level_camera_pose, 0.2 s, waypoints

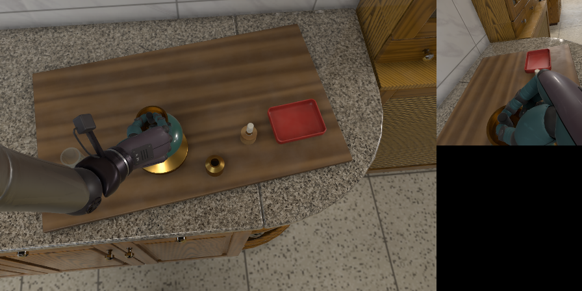R -125 703 356, -10 59 80, 99 0 12, 3, tips 15 31 124, 16 54 126, 6 44 71, -10 40 64, -21 39 57. Camera 893, 2 92 39, 100 -2 0
R469676339490559580599500512003t500500500i500500500m500500500r500500500l500500500

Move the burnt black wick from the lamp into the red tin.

R468672339490559580599500512000t502522492i504477489m500500498r500500498l501500498
